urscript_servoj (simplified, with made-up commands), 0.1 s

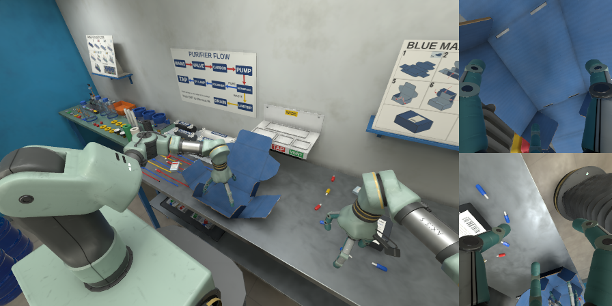R joints 97 59 -94 109 -115 104 76, 459 -298 189, 0 10 -99, -51 85 9, 104, tips 0 -54 147, 63 36 144, -46 27 147. L joints 84 37 -98 94 -124 95 29, 524 199 70, 0 0 -100, 100 0 0, 142, tips 0 91 142, 79 -46 142, -79 -46 142. Torso joints 394. Base. Camera 22 -254 784, 63 50 -59, 57 -82 -8
right: servoj([1.6857, 1.0354, -1.6338, 1.9085, -2.0118, 1.8162, 1.3339])
right: rq_move(68)
right: set_thumb([0.000, -0.054, 0.147])
right: set_index([0.063, 0.036, 0.144])
right: set_middle([-0.046, 0.027, 0.147])
left: servoj([1.4693, 0.6484, -1.7028, 1.6337, -2.1590, 1.6502, 0.5054])
left: rq_move(0)
left: set_thumb([0.000, 0.091, 0.142])
left: set_index([0.079, -0.046, 0.142])
left: set_middle([-0.079, -0.046, 0.142])
set_torso([0.394])
set_base([0.000, 0.000, 0.0000])

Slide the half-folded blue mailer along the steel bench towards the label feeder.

right: servoj([1.6861, 1.0362, -1.6337, 1.9100, -2.0119, 1.8165, 1.3345])
right: rq_move(48)
right: set_thumb([0.000, -0.054, 0.146])
right: set_index([0.078, 0.045, 0.138])
right: set_middle([-0.047, 0.027, 0.147])
left: servoj([1.4319, 0.6448, -1.7081, 1.6207, -2.1777, 1.6128, 0.5050])
left: set_index([0.079, -0.045, 0.143])
